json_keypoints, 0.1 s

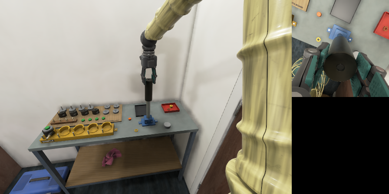R 731 -331 344, 0 -1 -100, -15 -99 1, 48. Head -25 31. Camera 133 -38 618, 78 -36 -51, -42 -91 0
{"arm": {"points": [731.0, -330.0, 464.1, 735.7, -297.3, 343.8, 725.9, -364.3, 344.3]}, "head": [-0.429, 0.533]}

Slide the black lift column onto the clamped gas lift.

{"arm": {"points": [730.4, -328.9, 457.7, 734.5, -301.2, 337.5, 726.1, -358.5, 337.9]}}
